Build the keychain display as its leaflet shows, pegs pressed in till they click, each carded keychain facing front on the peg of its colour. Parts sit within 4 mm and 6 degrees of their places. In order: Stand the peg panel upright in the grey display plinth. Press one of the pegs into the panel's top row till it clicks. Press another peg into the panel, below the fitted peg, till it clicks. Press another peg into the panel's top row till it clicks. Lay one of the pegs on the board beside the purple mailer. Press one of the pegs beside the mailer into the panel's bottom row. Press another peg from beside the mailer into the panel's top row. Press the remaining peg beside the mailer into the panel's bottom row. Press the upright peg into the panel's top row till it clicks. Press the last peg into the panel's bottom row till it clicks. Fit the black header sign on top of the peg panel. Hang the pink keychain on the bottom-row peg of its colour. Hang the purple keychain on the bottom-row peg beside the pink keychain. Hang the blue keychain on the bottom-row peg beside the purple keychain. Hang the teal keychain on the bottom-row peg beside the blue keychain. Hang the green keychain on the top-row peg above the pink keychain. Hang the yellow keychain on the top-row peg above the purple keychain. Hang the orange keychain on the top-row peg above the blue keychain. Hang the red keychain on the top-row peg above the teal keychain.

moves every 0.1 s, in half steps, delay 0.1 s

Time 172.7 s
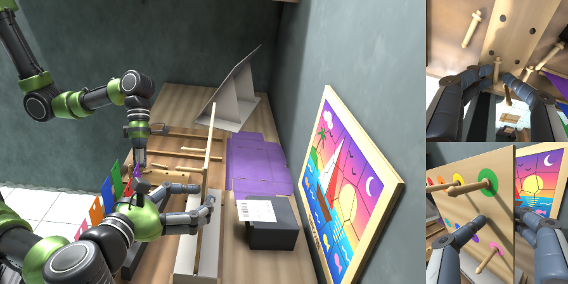C530 R500594363585500553553500415031t500475645i512523647m488523646e391609365 L456638446500600500520500402015t500517646i512484647m488484646e374612487

L499512502
L499510502
L499510502
hold
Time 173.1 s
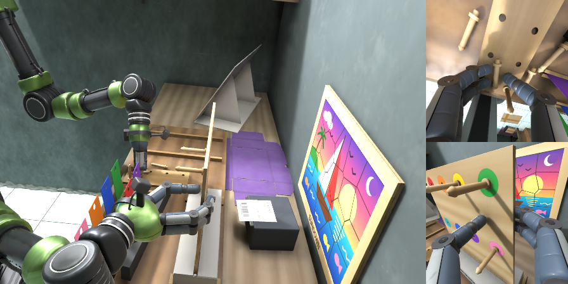C530 R500594363585500553553500415031t500475645i512523647m488523646e391609365 L456640446500600500519500402017t500517645i512483647m488484646e374612487

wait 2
Lt500498500i500502500m500502500
Lt500495500i500505500m500504500
Lm500504500
Lt500495500i500505500m500504500
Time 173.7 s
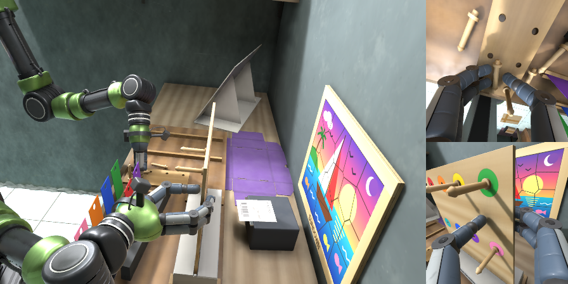C530 R500594363585500553553500415031t500475645i512523647m488523646e391609365 L456641446500600500519500402015t500516646i512484647m488485646e374612487

L496502503t500495500i500505500m500504500
Lt500494500i500505500m500504500
Lt500494499i500505500m500505500
Lt500493499i500505500m500505500
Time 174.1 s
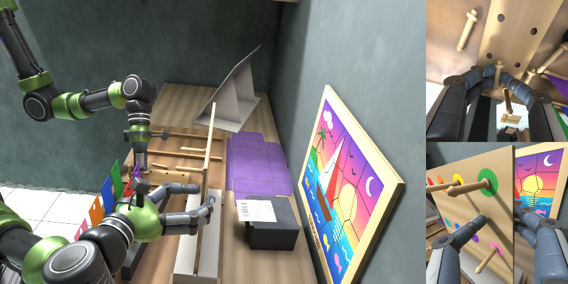C530 R500594363585500553553500415031t500475645i512523647m488523646e391609365 L456641446500600500518500402006t500513646i512490647m488490646e374612487

Lt500496498i500502499m500501499
Lt500496498m500501499
Li500502498
hold
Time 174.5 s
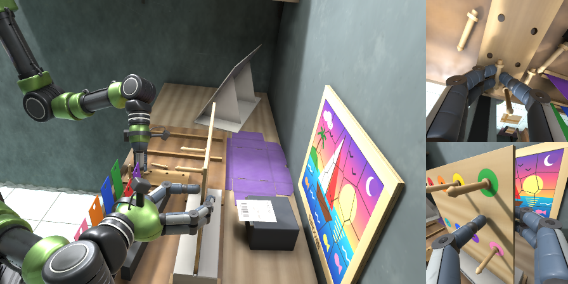C530 R500594363585500553553500415031t500475645i512523647m488523646e391609365 L456641446500600500519500402004t500512646i512491647m488491647e374612487

hold
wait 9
L496500503m500502499
L496498503
L496494503
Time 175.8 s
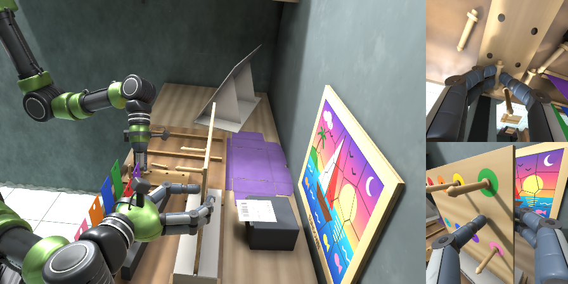C530 R500594363585500553553500415031t500475645i512523647m488523646e391609365 L456641446500600500519500402003t500511646i512491647m488491646e374612487

L498490504i500503499
L498482504
L499478502m500503499
L497472501
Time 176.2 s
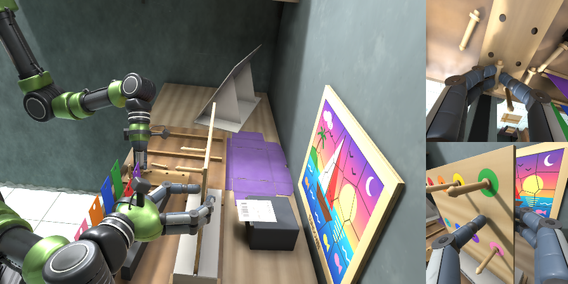C530 R500594363585500553553500415031t500475645i512523647m488523646e391609365 L456639446500600500519500402003t500511646i512491647m488491646e374612487

L497472501
L497478501t500497499m500501500
hold
hold
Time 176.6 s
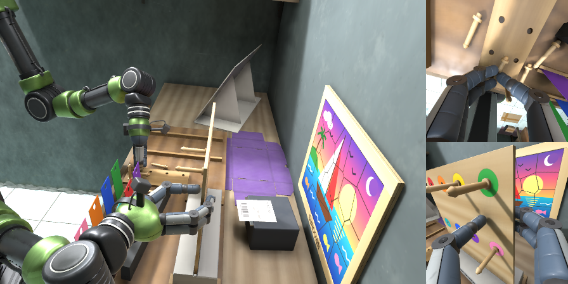C530 R500594363585500553553500415031t500475645i512523647m488523646e391609365 L456636446500600500519500402000t500508644i512494646m488493646e375611486

hold
hold
L501482519500518500500
L505464537500536500500
L508448552500550500500
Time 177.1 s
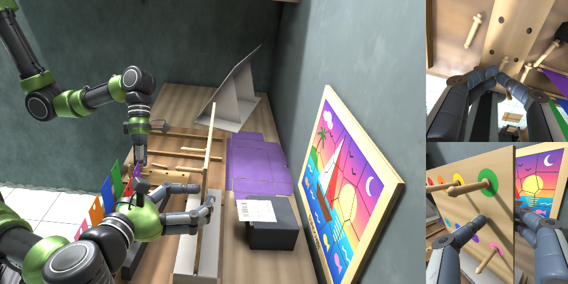C530 R500594363585500553553500415031t500475645i512523647m488523646e391609365 L456634447500600500515500401000t500507644i512494646m488492646e376611486

L509446555498554499500
L507460542500540500500
L503476524500524500500
hold
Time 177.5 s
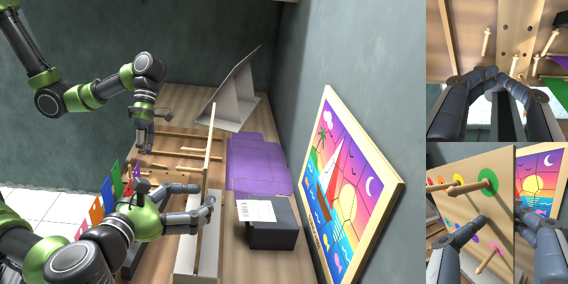C530 R500594363585500553553500415031t500475645i512523647m488523646e391609365 L458627455500600500489500401000t500507644i512494646m488492646e382608488

hold
hold
hold
Lt500503501i500497501m500497501
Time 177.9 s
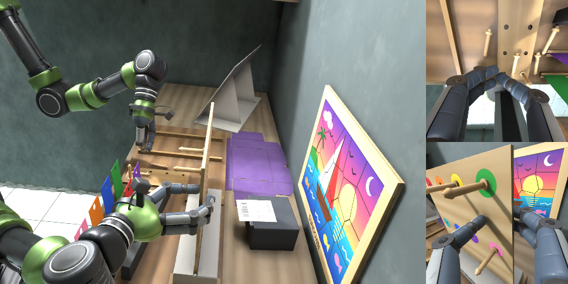C530 R500594363585500553553500415031t500475645i512523647m488523646e391609365 L458626455500600500486500401000t500507644i512494646m488492646e384608488

Lt500518506i500481506m500481505
Lt500535507i500462507m500463506
Lt500555502i500450503m500451503
Lt500549497i500451496m500459499
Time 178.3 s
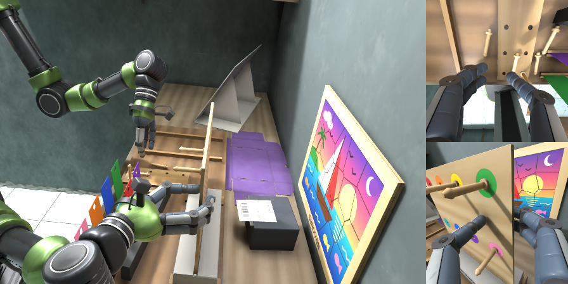C530 R500594363585500553553500415031t500475645i512523647m488523646e391609365 L458626455500600500486500401045t500531651i512469653m488468652e384608488

Lt500533494i500467494m500474496
Lt500516495i500481494m500480494
Li500492497m500487496
hold
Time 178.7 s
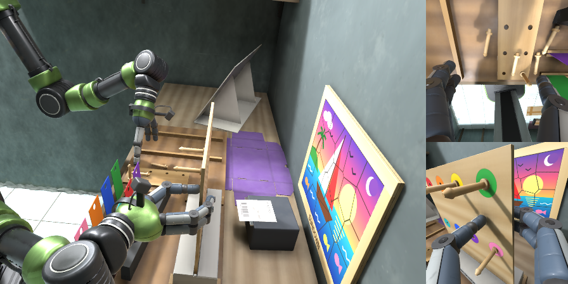C530 R500594363585500553553500415031t500475645i512523647m488523646e391609365 L458626455500600500486500401126t500573646i512428647m488432648e384608488

hold
Lt500495500i500505500m500504500
Lt500488500i500512500m500512500
Lt500488500i500512500
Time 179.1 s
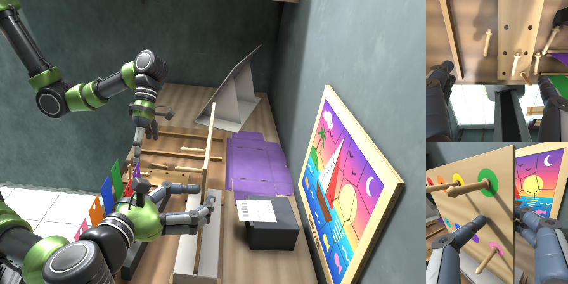C530 R500594363585500553553500415031t500475645i512523647m488523646e391609365 L458626455500600500487500401125t500572646i512430647m488429647e384608488

Lt500489499i500511499m500510499
Lt500489499i500511499m500510499
Lt500489500i500511500m500511500
Lt500488500i500513500m500512500
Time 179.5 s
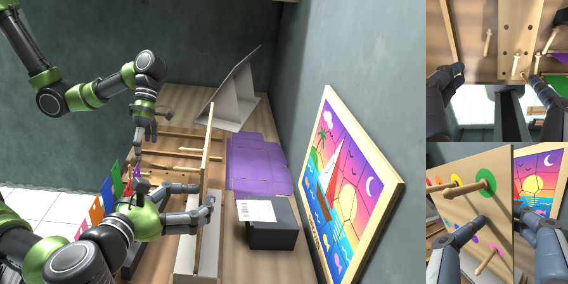C530 R500594363585500553553500415031t500475645i512523647m488523646e391609365 L458626455500600500487500401095t500556645i512445646m488444647e384608488

Lt500487496i500513495m500512498
Lt500488492i500512491m500512494
Lt500487485i500513485m500513488
Lt500488487i500511488m500512486
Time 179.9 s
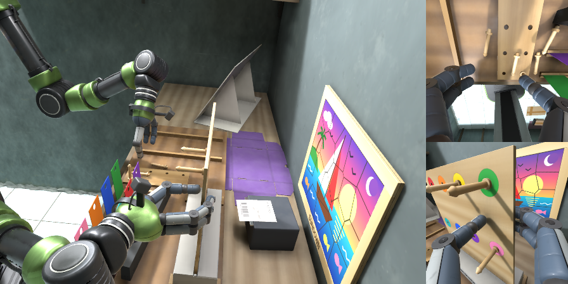C530 R500594363585500553553500415031t500475645i512523647m488523646e391609365 L458626455500600500487500401067t500542642i512460642m488457644e384608488

Lt500489492i500511493m500511490
Lt500489497i500510498m500510495
Lt500488499i500512499m500509498
Lt500495500i500501500m500505500
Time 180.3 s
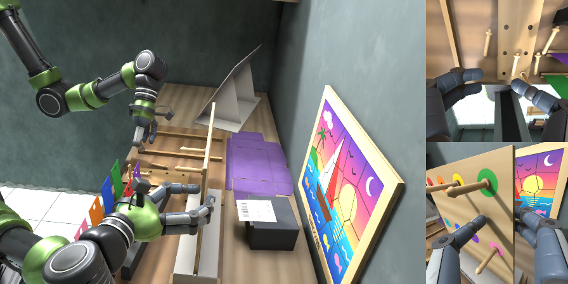C530 R500594363585500553553500415031t500475645i512523647m488523646e391609365 L458626455500600500487500401035t500526630i512475631m488473631e384608488

Lt500498499i500501499m500503499
Lt500496500i500504500m500504500
Lt500496500i500505500m500505500
Lm500505500
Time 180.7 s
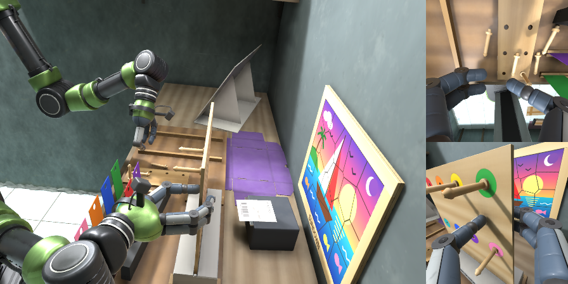C530 R500594363585500553553500415031t500475645i512523647m488523646e391609365 L458626455500600500487500401024t500520629i512480630m488479630e384608488

Li500501500m500501500
Lt500498499i500501499m500501499
Lt500499500i500501500m500501500
Lt500500501
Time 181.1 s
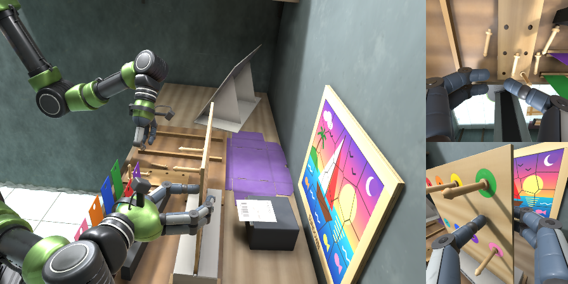C530 R500594363585500553553500415031t500475645i512523647m488523646e391609365 L458626455500600500487500401019t500518629i512482630m488482630e384608488

Lt500501501
Lm500501500
hold
hold
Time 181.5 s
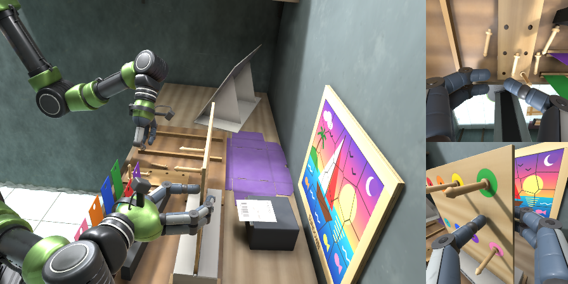C530 R500594363585500553553500415031t500475645i512523647m488523646e391609365 L458626455500600500486500401018t500518630i512483630m488483630e384608488

hold
hold
hold
hold
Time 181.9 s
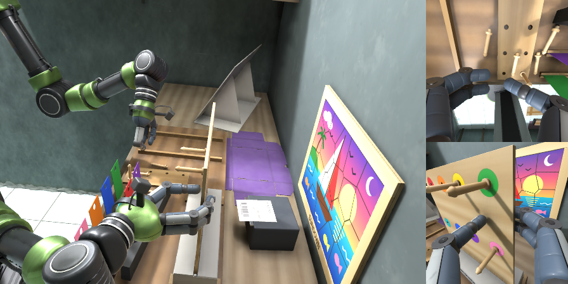C530 R500594363585500553553500415031t500475645i512523647m488523646e391609365 L458626455500600500487500401018t500518630i512483630m488483630e384608488

hold
hold
hold
hold
hold
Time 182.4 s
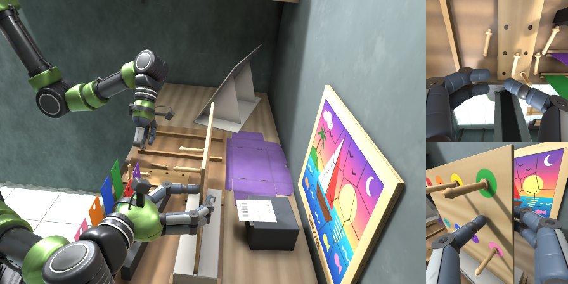C530 R500594363585500553553500415031t500475645i512523647m488523646e391609365 L458626455500600500487500401018t500518630i512483630m488483630e384608488

hold
hold
L498500499
L497502494
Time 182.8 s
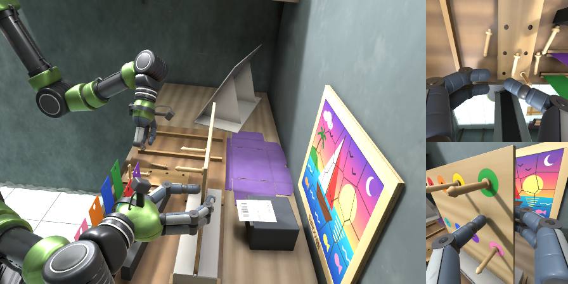C530 R500594363585500553553500415031t500475645i512523647m488523646e391609365 L458626455500600500487500401018t500518630i512483630m488483630e384608488

L497506489
L496510486
L495512484
L495512484
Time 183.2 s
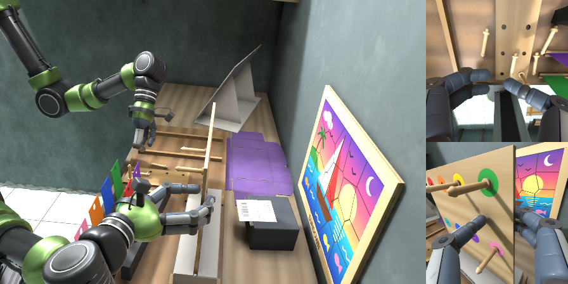C530 R500594363585500553553500415031t500475645i512523647m488523646e391609365 L458627453500600500487500401018t500518630i512483630m488483630e383608487

L495512484
L495510484
L496510482
L496510482
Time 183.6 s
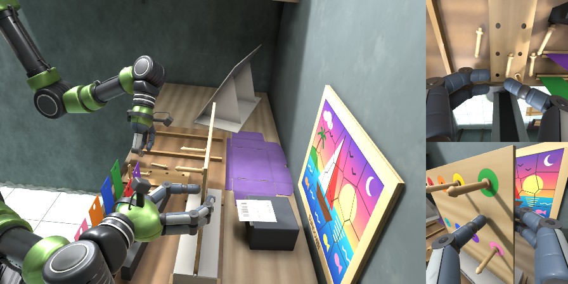C530 R500594363585500553553500415031t500475645i512523647m488523646e391609365 L457629451500600500487500401018t500518630i512483630m488483630e383608487

L495512484
L495512484
L495514484
L496514486
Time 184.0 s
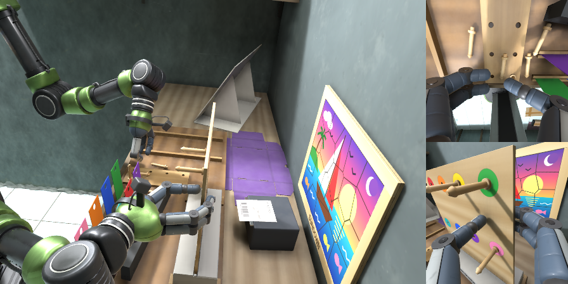C530 R500594363585500553553500415031t500475645i512523647m488523646e391609365 L457631448500600500487500401018t500518630i512483630m488483630e382608486

L497514489
L497514494
L497514496
L496514498
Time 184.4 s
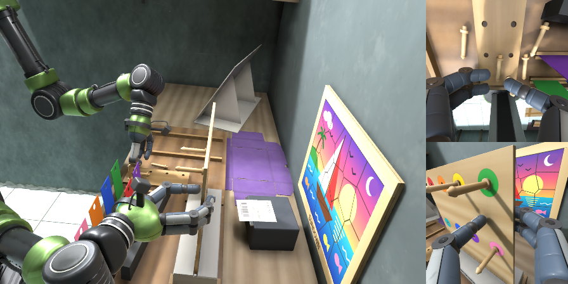C530 R500594363585500553553500415031t500475645i512523647m488523646e391609365 L457634445500600500486500401018t500518630i512483630m488483630e381609485

L497514501
L497514501
L499514502
L499514502
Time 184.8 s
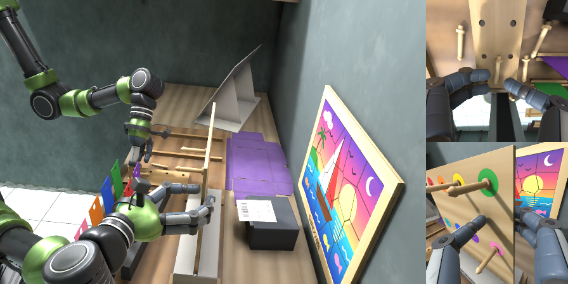C530 R500594363585500553553500415031t500475645i512523647m488523646e391609365 L457636445500600500486500401018t500518630i512483630m488483630e380609485

L499512502
L496508503
hold
hold
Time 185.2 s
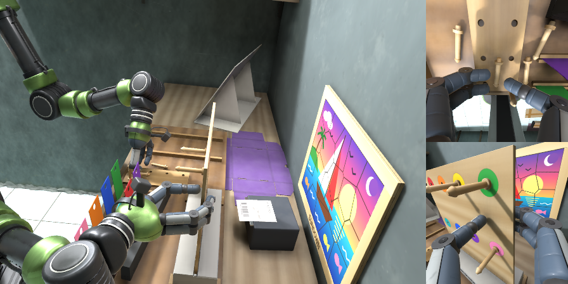C530 R500594363585500553553500415031t500475645i512523647m488523646e391609365 L457638445500600500487500401018t500518630i512483630m488483630e380609485

hold
L499502502
L499516502
L499534502
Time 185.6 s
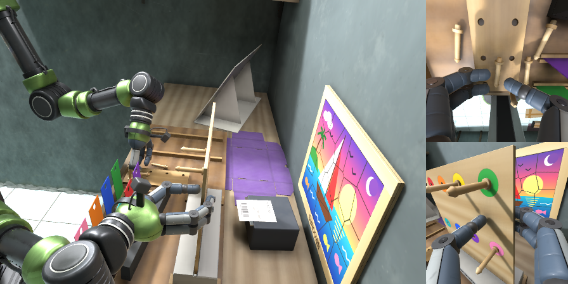C530 R500594363585500553553500415031t500475645i512523647m488523646e391609365 L457639445500600500486500401018t500518630i512483630m488483630e380609485

L499538502
L499532502
L497518501
hold
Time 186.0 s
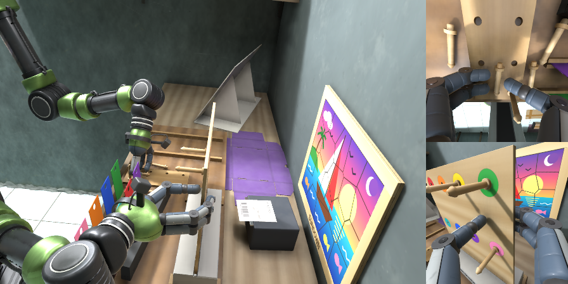C530 R500594363585500553553500415031t500475645i512523647m488523646e391609365 L457644445500600500486500401018t500518630i512483630m488483630e379610486

L497502501
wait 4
Lt500495500i500505500m500505500
hold
Lt500495500i500505500m500505500
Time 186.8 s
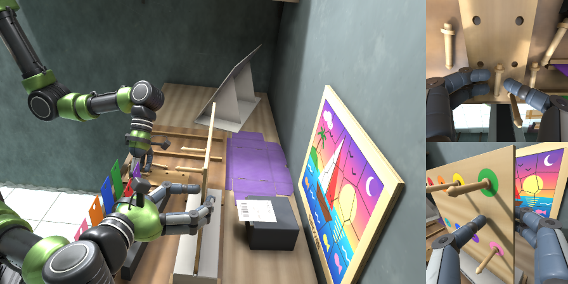C530 R500594363585500553553500415031t500475645i512523647m488523646e391609365 L457645445500600500486500401017t500517630i512484630m488484630e378610486

Lt500495500i500505500m500505500
Lt500495500i500505500m500505500
Lt500495500i500505500m500505500
Lt500499500i500501500m500500499
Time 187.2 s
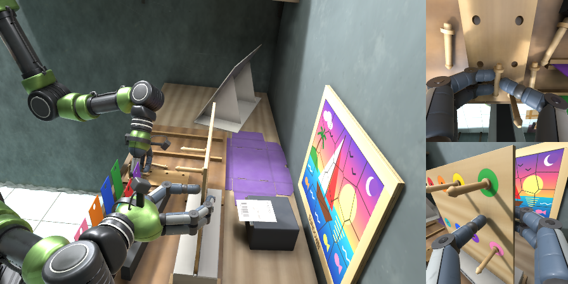C530 R500594363585500553553500415031t500475645i512523647m488523646e391609365 L457645445500600500486500401005t500511630i512490631m488490631e378610486

Lt500498498i500501499m500501499
Li500501498
Lt500496498i500503498m500503499
Lt500497499
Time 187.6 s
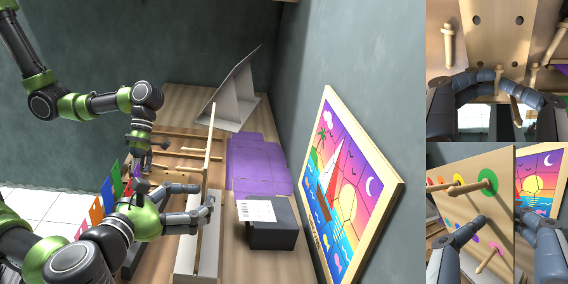C530 R500594363585500553553500415031t500475645i512523647m488523646e391609365 L457645445500600500487500401004t500511629i512490631m488490630e378610486

hold
hold
hold
hold
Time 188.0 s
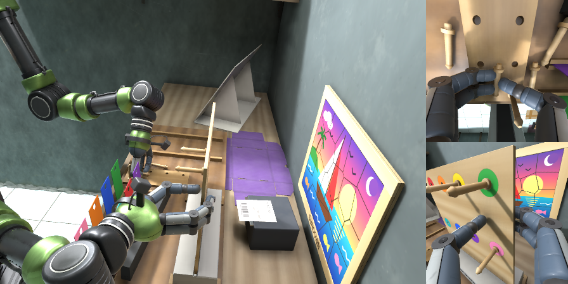C530 R500594363585500553553500415031t500475645i512523647m488523646e391609365 L457645445500600500487500401003t500510629i512490630m488490630e378610486

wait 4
L497496501
L497494501
L499488502
L499482502
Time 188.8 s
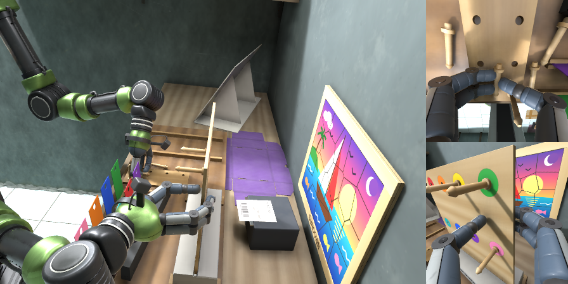C530 R500594363585500553553500415031t500475645i512523647m488523646e391609365 L457645445500600500487500401003t500510629i512490630m488490631e378610486

L499474502
L497470501
L497468501
L497468501
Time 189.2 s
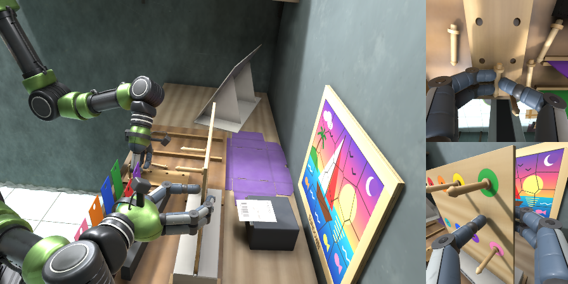C530 R500594363585500553553500415031t500475645i512523647m488523646e391609365 L457641445500600500486500401003t500510629i512490630m488490631e379610486

L499476502
hold
hold
hold
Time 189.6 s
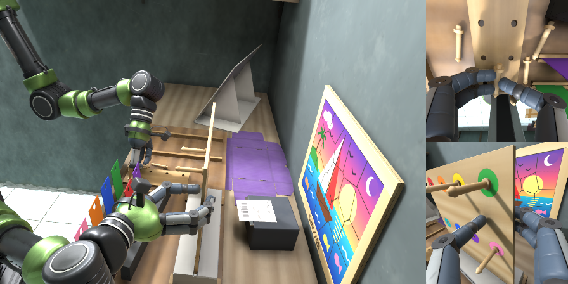C530 R500594363585500553553500415031t500475645i512523647m488523646e391609365 L457638445500600500486500401003t500510629i512490630m488490631e380609485

hold
L537492524500498500500
L576488548500496500500
L612486567500494500500
L623488575499492502500
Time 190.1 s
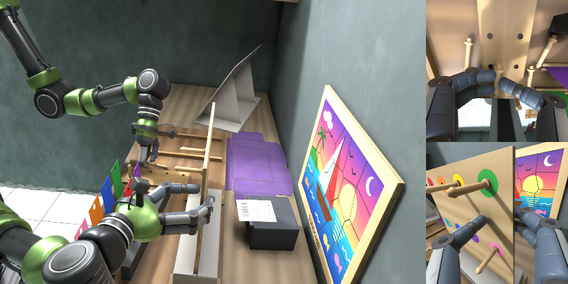C530 R500594363585500553553500415031t500475645i512523647m488523646e391609365 L463637449500600500488500401003t500510629i512490630m488490631e384608486

L626490577500492500500
L626492579500492500500
L623492580501492498500
L622494582501492498500
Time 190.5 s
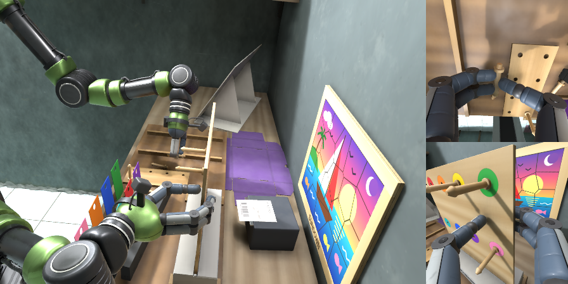C530 R500594363585500553553500415031t500475645i512523647m488523646e391609365 L484636461499600500492500400003t500510629i512490630m488490631e399598488

L618502580499492497500
L611514573499492497500
L578528553
L542538532
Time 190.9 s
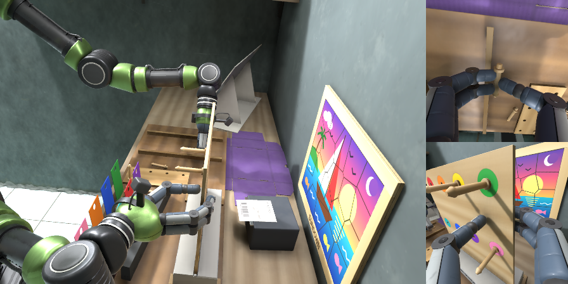C530 R500594363585500553553500415031t500475645i512523647m488523646e391609365 L503637473499600499496499400003t500510629i512490630m488490631e415582493

L513532514501498498500i500502500
hold
hold
hold
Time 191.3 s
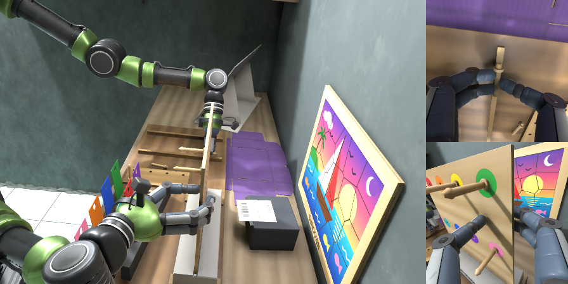C530 R500594363585500553553500415031t500475645i512523647m488523646e390609365 L507641475499600500497500400003t500510629i512490631m488490631e421574495

hold
hold
Lt500498499i500502499
Lm500501500
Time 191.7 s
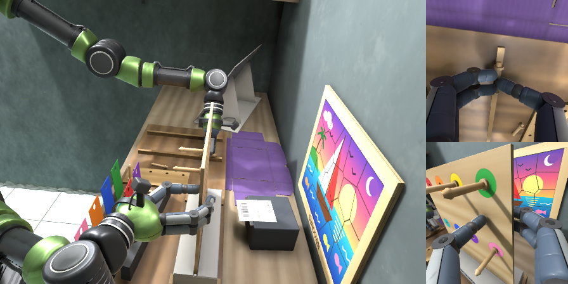C530 R500594363585500553553500415031t500475645i512523647m488523646e391609365 L507641475499600500498500400000t500508628i512492631m488492630e421574495

Lm500501500
Lt500499500
Lm500501500
Li500501500
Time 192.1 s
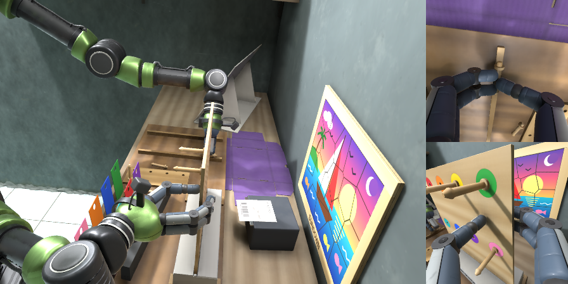C530 R500594363585500553553500415031t500475645i512524647m488523646e391609365 L507641475499600500498500400000t500507628i512493630m488493630e421574495

L496494503
L496482503t500502500i500498500m500498500
L489468499t500507501i500494501m500494501
L466458491501506498500t500508502i500492501m500492501
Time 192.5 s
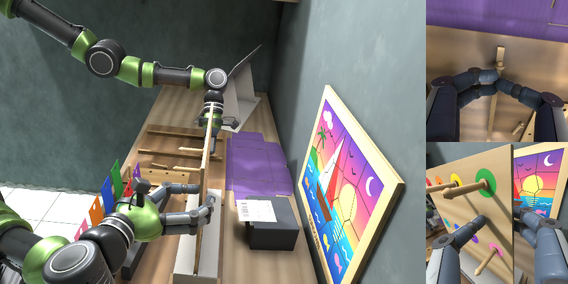C530 R500594363585500553553500415031t500475645i512524647m488523646e391609365 L507640475500600500497500400000t500508628i512492630m488493630e421574495

L438460480501512498500t500507501
L410474465501516498500i500497500
L393490454503520499500
L384502445503520499500
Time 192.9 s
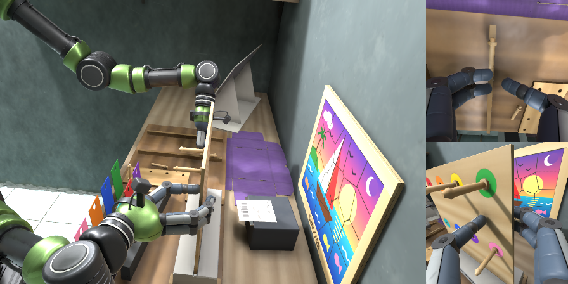C530 R500594363585500553553500415031t500475645i512524647m488523646e391609365 L498635472501600500492500400013t500515629i512486631m488486631e414584494

L383510444503522499500
L382514445503522499500
L386518454503522499500
L405526469502518501500
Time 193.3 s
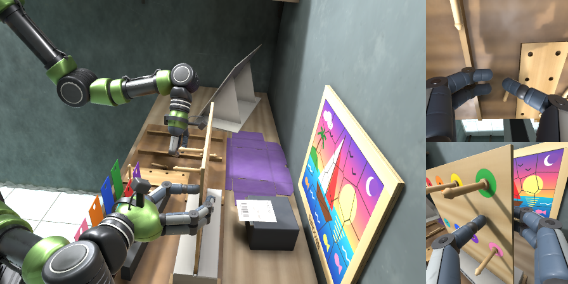C530 R500594363585500553553500415031t500475645i512524647m488523646e391609365 L480636463502600502480502402013t500516629i512486631m488486631e400598490

L432530484503514504500
L460524494
L480514499501506503500
hold
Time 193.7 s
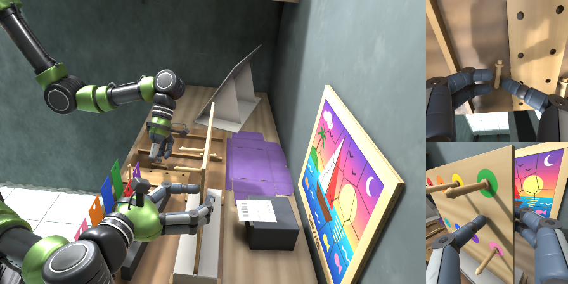C530 R500594363585500553553500415031t500475645i512524647m488523646e391609365 L469641460501600503473504404013t500516629i512486631m488486631e390604489

hold
hold
L501514503492500502500
L502526505484500505500
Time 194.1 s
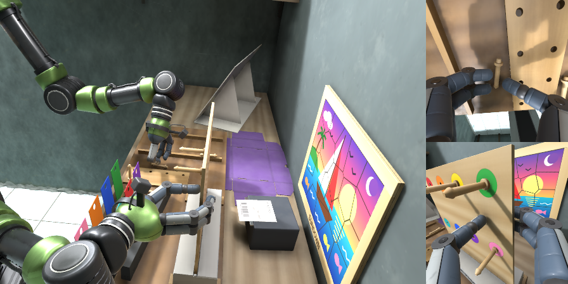C530 R500594363585500553553500415031t500475645i512524647m488523646e391609365 L469641460501600503472503404013t500516629i512486631m488486631e390604489

L502532505
L502526505
L501516507
L500508509
